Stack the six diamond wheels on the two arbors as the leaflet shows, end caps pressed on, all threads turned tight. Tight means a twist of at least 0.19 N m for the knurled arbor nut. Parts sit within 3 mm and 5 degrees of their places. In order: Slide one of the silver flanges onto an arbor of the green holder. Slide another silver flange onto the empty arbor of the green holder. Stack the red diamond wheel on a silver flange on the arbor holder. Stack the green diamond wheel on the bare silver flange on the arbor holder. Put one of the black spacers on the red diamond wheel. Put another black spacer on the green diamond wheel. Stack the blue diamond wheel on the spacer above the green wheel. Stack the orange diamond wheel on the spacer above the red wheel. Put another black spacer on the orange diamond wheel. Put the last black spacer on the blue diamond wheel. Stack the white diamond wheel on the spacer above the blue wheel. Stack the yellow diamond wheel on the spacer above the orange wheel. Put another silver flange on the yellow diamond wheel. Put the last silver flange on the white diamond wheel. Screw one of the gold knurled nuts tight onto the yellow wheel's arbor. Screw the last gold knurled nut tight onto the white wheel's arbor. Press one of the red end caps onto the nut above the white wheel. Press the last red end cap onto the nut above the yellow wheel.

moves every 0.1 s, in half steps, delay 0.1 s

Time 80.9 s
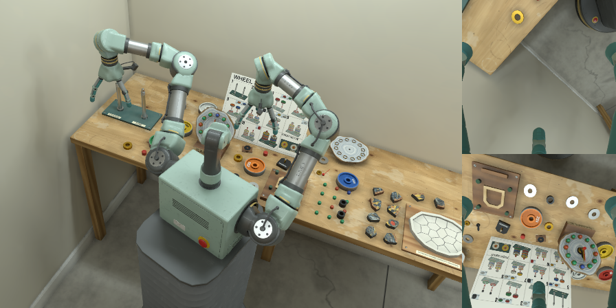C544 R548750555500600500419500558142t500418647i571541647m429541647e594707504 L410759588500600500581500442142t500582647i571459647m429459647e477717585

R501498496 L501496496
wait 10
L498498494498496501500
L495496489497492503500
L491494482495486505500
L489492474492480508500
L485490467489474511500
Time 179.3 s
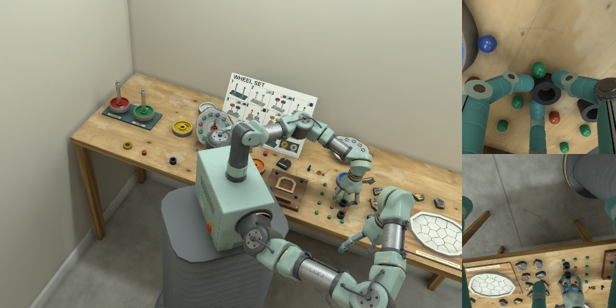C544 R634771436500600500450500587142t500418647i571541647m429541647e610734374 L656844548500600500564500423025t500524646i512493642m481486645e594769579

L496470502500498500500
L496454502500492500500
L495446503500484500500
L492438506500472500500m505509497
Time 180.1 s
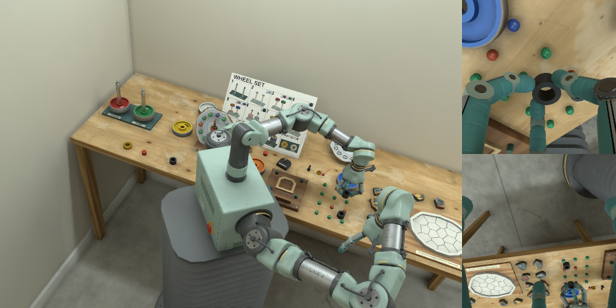C544 R634771436500600500450500587142t500418647i571541647m429541647e610734374 L655829550500600500580500440025t500524646i512493642m481487646e593761581

L482460527500452500500
L479466527500452500500
L480468530500450500500
L478470529500450500500
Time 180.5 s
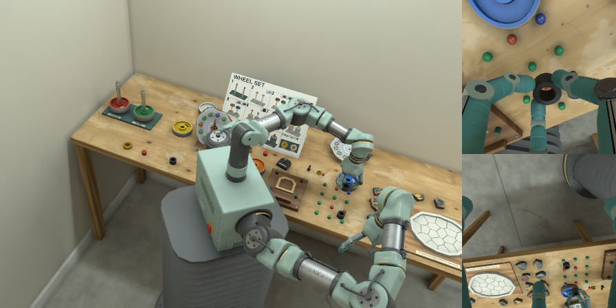C544 R634771436500600500450500587142t500418647i571541647m429541647e610734374 L653823554500600500593500464025t500524646i512493642m480487646e590758585

L478472531500450500500
L480472530500452500500
L480472530500452500500e485500521
L478472529500450500500
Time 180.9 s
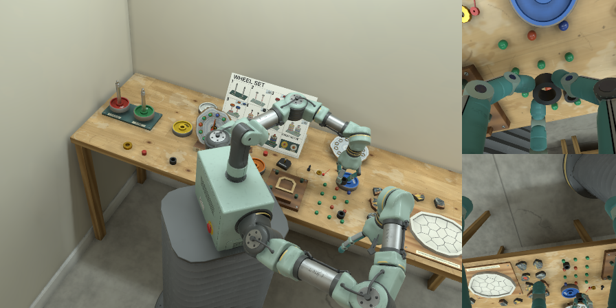C544 R634771436500600500450500587142t500418647i571541647m429541647e610734373 L650819559500600500600500491025t500524646i512493642m480487646e587755590

L478472529500450500500
L478472529500450500500
L478470531500452500500
L478472529500452500500
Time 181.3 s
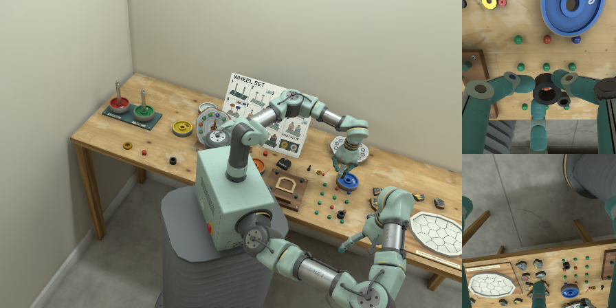C544 R634771436500600500450500587142t500418647i571541647m429541647e610734373 L647815563500600500598500520025t500524646i512493642m480487646e583755594

L478472529500452500500
L478472529500450500500
L480472530500450500500
L480472530500450500500
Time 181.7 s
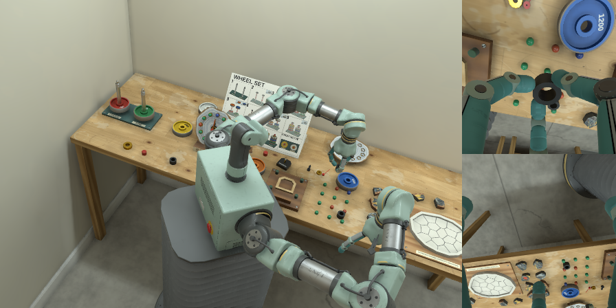C544 R634771436500600500450500587142t500418647i571541647m429541647e610734373 L644811568500600500589500546025t500524646i512493642m480487646e580753598

L480472530500452500500
L477472530500452500500
L478472529500450500500
L478470529500450500500
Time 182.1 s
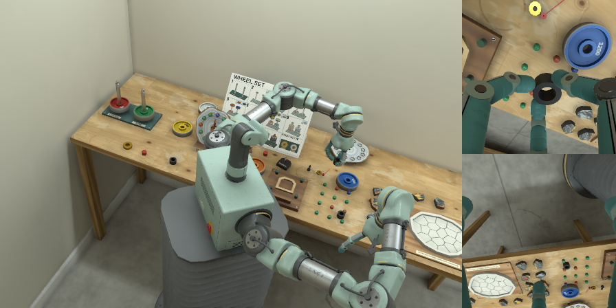C544 R634771436500600500450500587142t500418647i571541647m429541647e610734373 L641806573500600500573500568025t500524646i512493642m480487646e576751601

L480470530500450500500m505510497
L480470530500452500500
L480472530500452500500
L478472529500452500500
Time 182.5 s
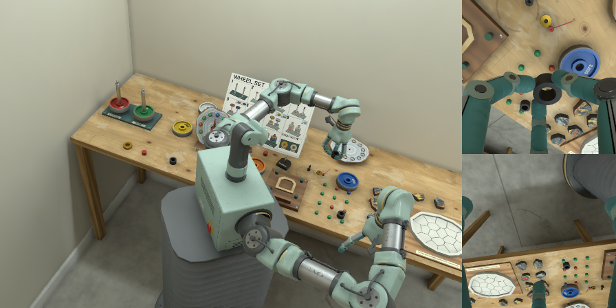C544 R634771436500600500450500587142t500418647i571541647m429541647e610734373 L638802578500600500551500586026t500524646i512493642m479488646e573750604

L478472529500450500500
L478472529500450500500
L478472529500450500500
L478472529500450500500
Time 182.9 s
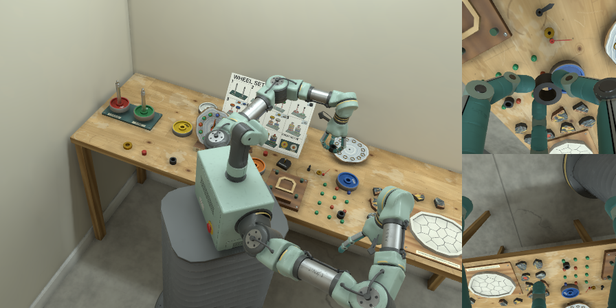C544 R634771436500600500450500587142t500418647i571541647m429541647e610734373 L635798582500600500525500597026t500524646i512493642m478488647e569748606

L480472530500452500500
L479472527500454500500
L481474526500458500500
L485478521500464500500
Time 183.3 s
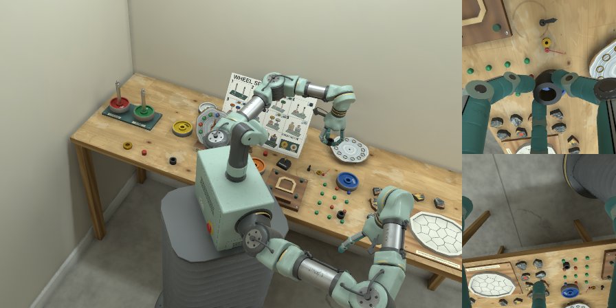C544 R634771436500600500450500587142t500418647i571541647m429541647e610734373 L632794587500600500499500600026t500524646i512493642m478488647e566747609

L488484514502474501500m507510496
L492490509502482501500
L493494505
hold
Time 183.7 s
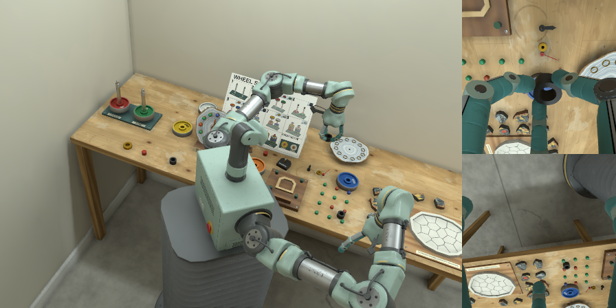C544 R634771436500600500450500587142t500418647i571541647m429541647e610734373 L630791589500600500484499599026t500524646i512493642m479488646e564745609

hold
hold
B497502501
L497498500498500499500 B490509503
B480518506
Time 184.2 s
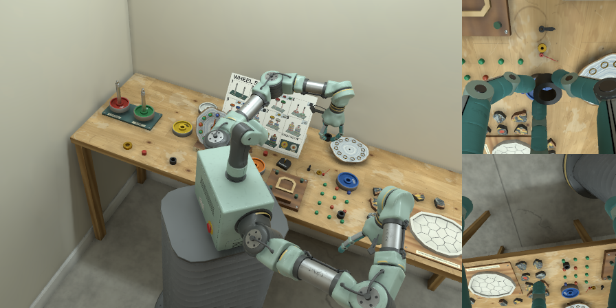C544 R634771436500600500450500587142t500418647i571541647m429541647e610734374 L630791589499600501482499598026t500524646i512493642m479488646e563745610

B470527509
B461533511
B455538513
B453541514
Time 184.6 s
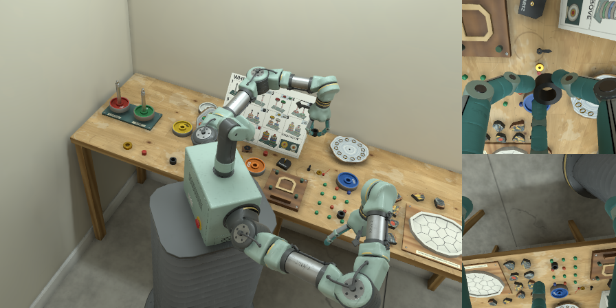C544 R621771444500600500448500585142t500418647i571541647m429541647e598733381 L613791598500600500480500598026t500524646i512493642m479488646e544746617

B454541514
B457537513
B462532511
B470526509
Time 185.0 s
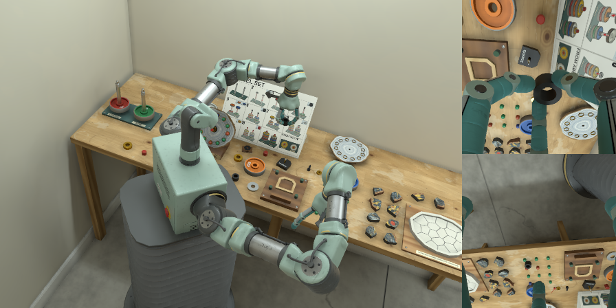C544 R596770458500600500444501583142t500418647i571541647m429541647e578734393 L582791611500600500476500597026t500524646i512493642m479488646e516746626

Lt500493498m508509495 B480518506
B490508503
B498502505
B501500514
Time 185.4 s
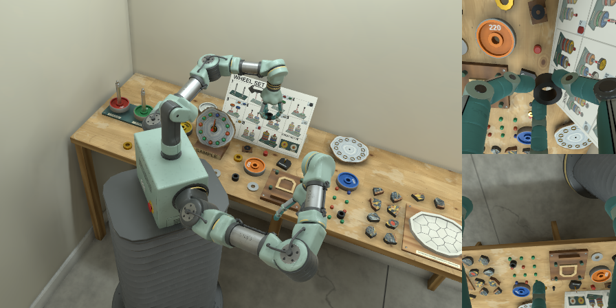C544 R585770464501600500443501582142t500418647i571541647m429541647e568734399 L568791616500600500474501597025t500525646i512493642m479488646e501746630

B500501526
B499501537
B498503547
B498504557
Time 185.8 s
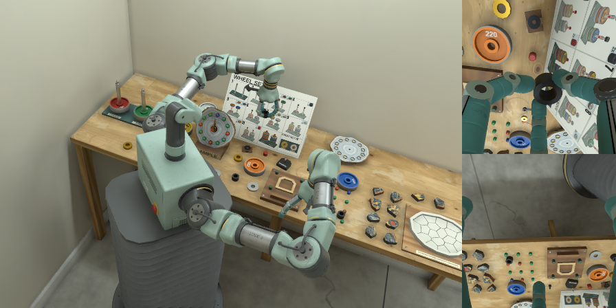C544 R590771471500600500437500578142t500418647i571541647m429541647e574734406 L562792622499600500468500595025t500525646i512493642m480488646e492746632

Lm506509496 B498504565
B498503571
B498503575
B498503578
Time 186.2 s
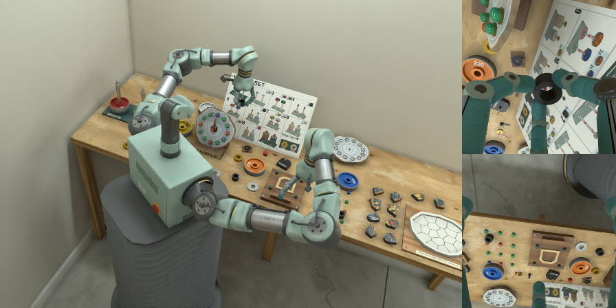C544 R590771495500600500424500565142t500418647i571541647m429541647e588734428 L534791638500600500451500587025t500525646i512493642m479488646e465746635

B498504580
B498504579
B498504576
B498504572
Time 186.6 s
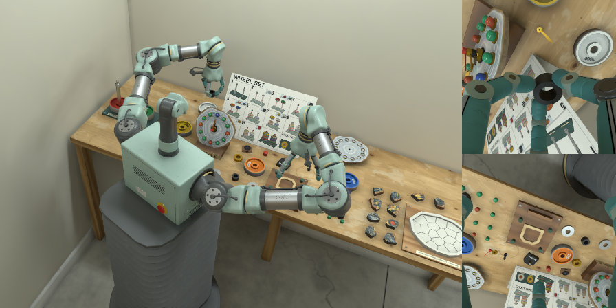C544 R586771523500600500411500545142t500418647i571541647m429541647e600734458 L499791650500600500432500573025t500525646i512493642m479488646e432746631

B499503566
B499503558
B499502549
Lm505509497 B499502539
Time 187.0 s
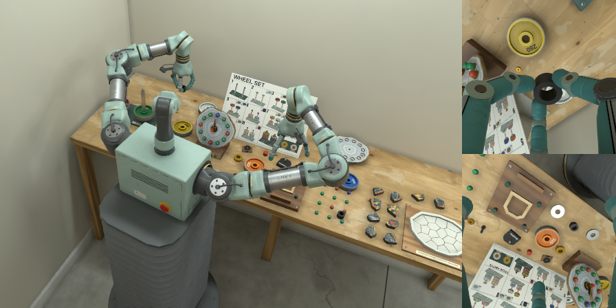C544 R578771547500600500404500527142t500418647i571541647m429541647e605734485 L467791653500600500419500558025t500525646i512493642m479488646e406746621

B499501528
B499501516
hold
hold
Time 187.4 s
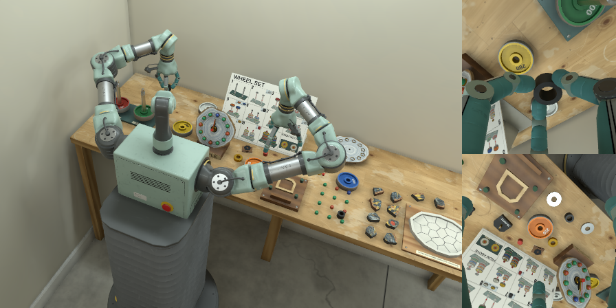C544 R572771556500600500402500518142t500418647i571541647m429541647e605734498 L453791653500600500414500551026t500525646i512493642m479488646e395746615

hold
hold
hold
hold
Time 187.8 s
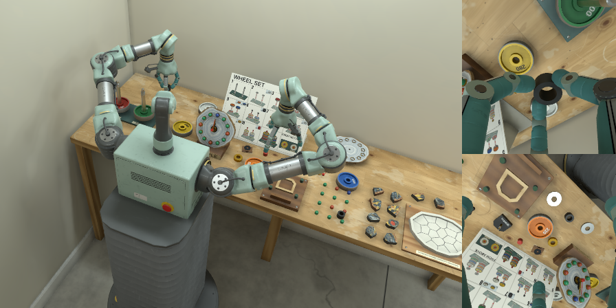C544 R573771556500600500402500518142t500418647i571541647m429541647e605734498 L453791653500600500414500551026t500525646i512493642m479488646e395746615

L478496504500494500500
L458496512500486500500
L426494526500476500500
L404494534500468500500
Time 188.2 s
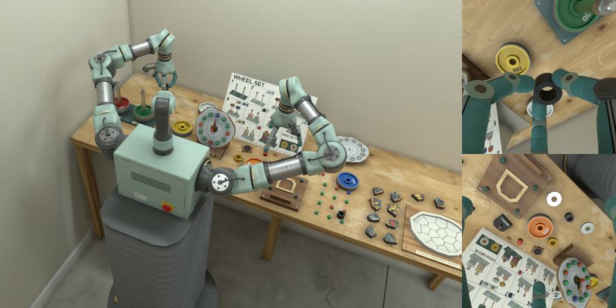C544 R573771556500600500402500518142t500418647i571541647m429541647e605734498 L450791654500600500412500547026t500525646i512493642m479488646e393746615

L382492542500460500500
L372490546500456500500
L366490548502456500500
L366492548502456500500
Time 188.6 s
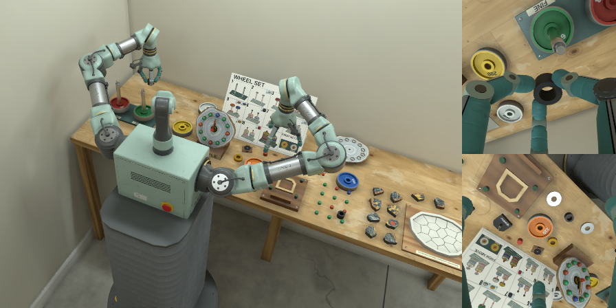C544 R573771556500600500402500518142t500418647i571541647m429541647e605734498 L429790662500600500403500523026t500525646i512493642m479488646e382746611

L366492548502456500500
L368494548500454500500
L376498544500456502500
L390502538500462502500
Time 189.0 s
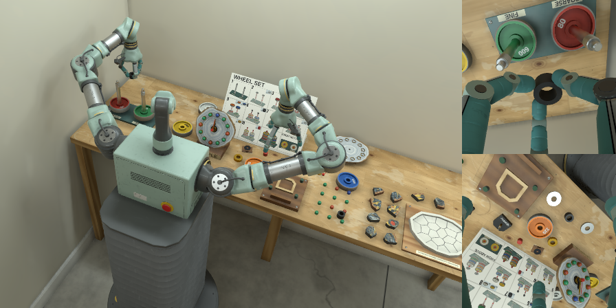C544 R573771556500600500402500518142t500418647i571541647m429541647e605734498 L410789669501600500400501501026t500525646i512493642m479488646e377746608

L414504528502470502500
L438506520502478500500
L464506510500486500500
L480506504
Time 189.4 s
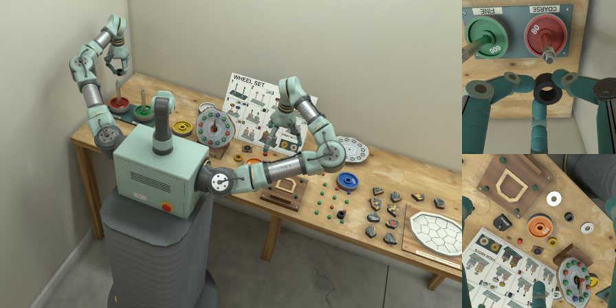C544 R573771556500600500402500518142t500418647i571541647m429541647e605734498 L396791674500600500401500485026t500525646i512493642m479488646e376746608

hold
hold
L500498498502500502500
hold
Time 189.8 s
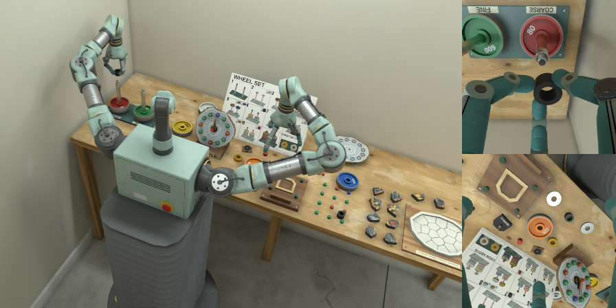C544 R573771556500600500402500518142t500418647i571541647m429541647e605734498 L394791675500600500402500483026t500525646i512493642m479488646e376747608

hold
hold
L498506480
L498516466
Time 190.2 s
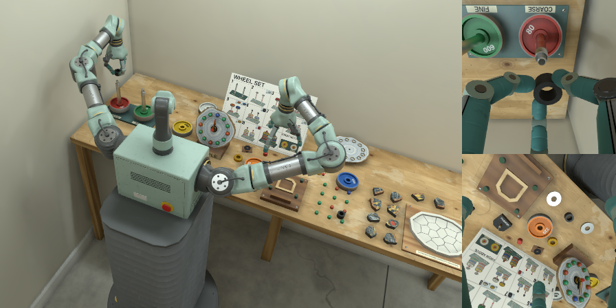C544 R573771556500600500402500518142t500418647i571541647m429541647e605734498 L394792675500600500402500483026t500525646i512493642m479488646e375747608

L498528462
L498532470500500498500
L498534482
L500534490
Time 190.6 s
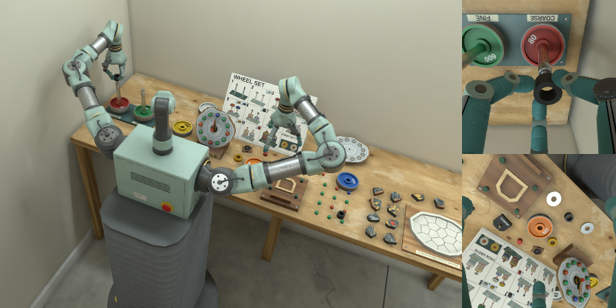C544 R572771556500600500402500518142t500418647i571541647m429541647e605734498 L394796670500600501402500482026t500525646i512493642m479488646e370750605

L500530496
L502522496
L500514496
L500504496
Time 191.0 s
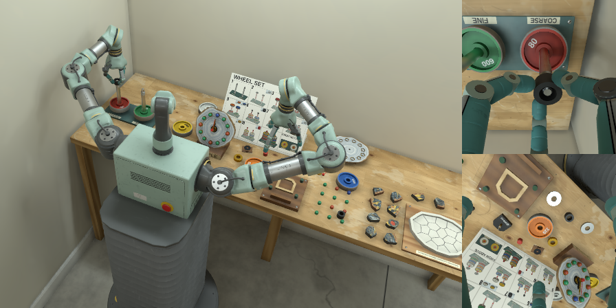C544 R573771557500600500402500518142t500418647i571541647m429541647e605734498 L394801670500600500402500483026t500525646i512493642m479488646e368753605

hold
hold
Lt501492497
hold
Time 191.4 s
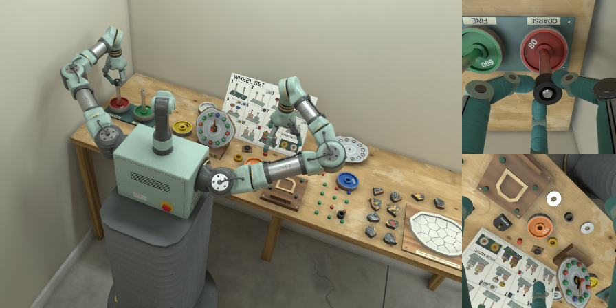C544 R573771556500600500402500518142t500418647i571541647m429541647e605734498 L394802670500600500402500483026t500525646i512493642m479488646e368754604

hold
hold
L504496496
hold
hold
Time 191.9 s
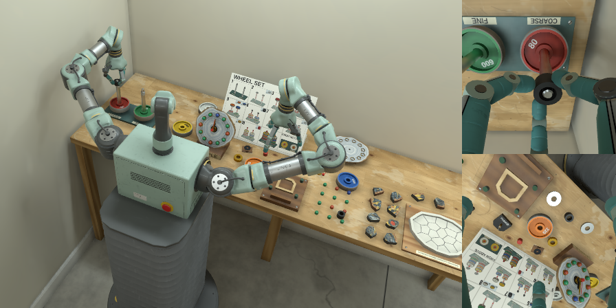C544 R573771556500600500402500518142t500418647i571541647m429541647e605734498 L394802670500600500402500483026t500525646i512493642m479488646e368754604

hold
L502508496504500506500
L502518496510500510500
L504528494516500514500
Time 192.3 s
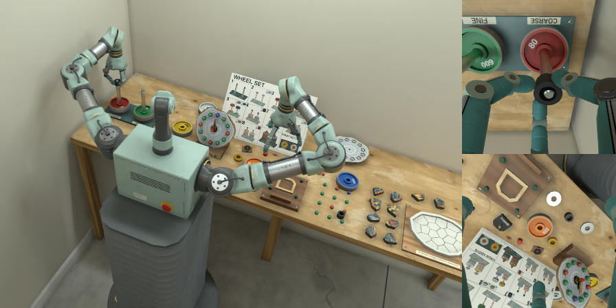C544 R572771556500600500402500518142t500418647i571541647m429541647e605734498 L394803670499600501402499482026t500525646i512493642m478489646e368754604

L504534494520500514500
L504538494520500516500
L504540494522500516500t501492497m508507497
L504540494522500518500
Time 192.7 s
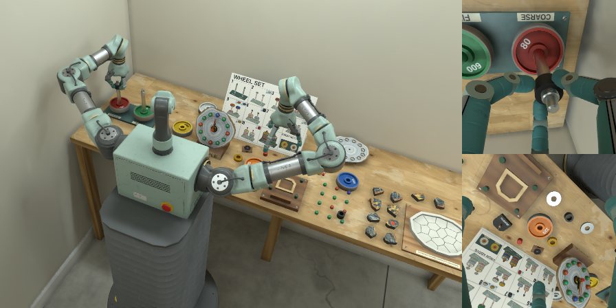C544 R572771556500600500402500518142t500418647i571541647m429541647e605734498 L394809669490599511402492482026t500525646i512493642m477489646e364757603

L504542494522500518500
L504542494520500518500
L504542494520500516500
L504542496520500516500
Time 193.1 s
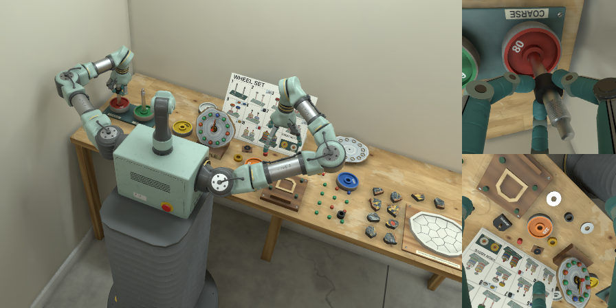C544 R572771556500600500402500518142t500418647i571541647m429541647e605734498 L394816669480595523403485480026t500525646i512493642m478489647e361761601

L502546496520500516500
L502556496514500512500
L502562496
L502558496
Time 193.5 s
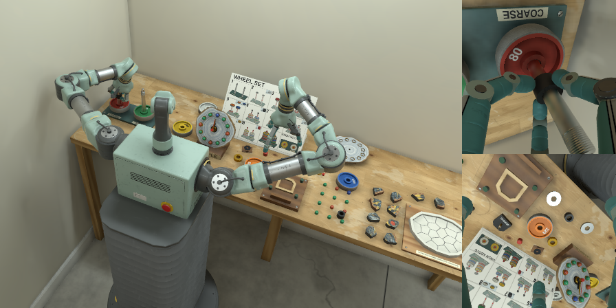C544 R572771556500600500402500518142t500418647i571541647m429541647e605734498 L394824669473591532405479478026t500525646i512493642m478489647e361765600

L500544496t500494497m506505497
L500524496t500498499m502502499
L500510498t500501500i501500500m499500500
Lt500502500i502499500m498499500
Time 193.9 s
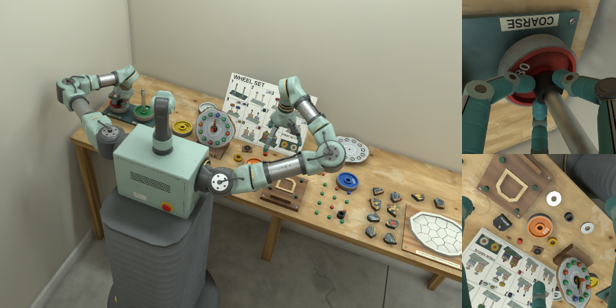C544 R572771557500600500402500518142t500418647i571541647m429541647e605734498 L394831669472590533405479478027t500525646i512493642m477488647e361769601

L500498498t500503500i503498500m497499500
Lt500504500i504497501m497498500
hold
Lt500501500i507496502
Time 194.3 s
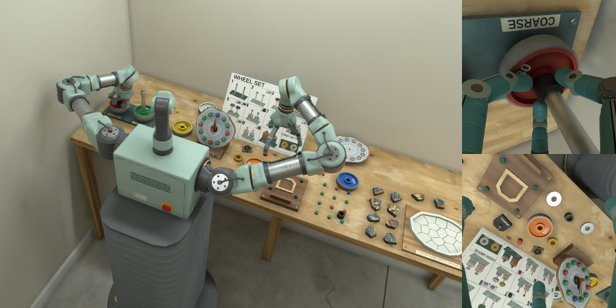C544 R573771556500600500402500518142t500418647i571541647m429541647e605734498 L395831669472590533405479478034t500529646i515491643m474487647e361769601

Li508496502
Li509495503
L500496496i508496502
L500492496i508496502
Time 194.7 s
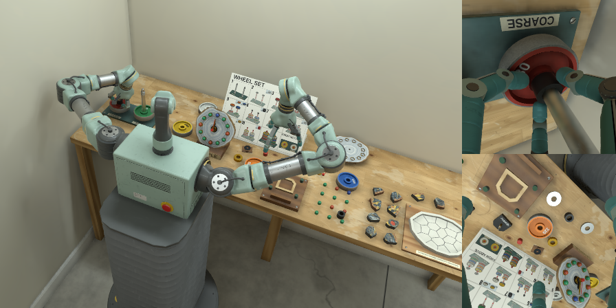C544 R573771556500600500402500518142t500418647i571541647m429541647e605734498 L394831669472590533405479478038t500530646i519489643m474486647e361769601

L500490496i508495502
L500486498i507496502
L500484498
L500484498
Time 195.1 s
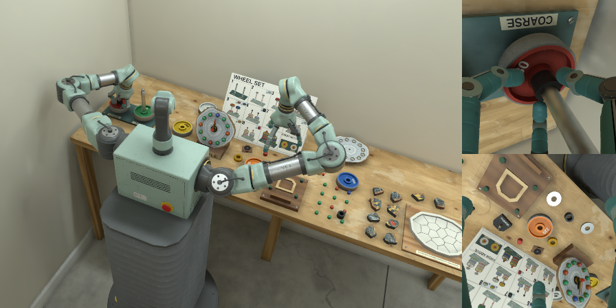C544 R573771556500600500402500518142t500418647i571541647m429541647e605734498 L394830669472590533405479478042t500530646i524486645m474486647e361769601

hold
Li499501500
L500496498
Li499501501m500499500
Li500500501
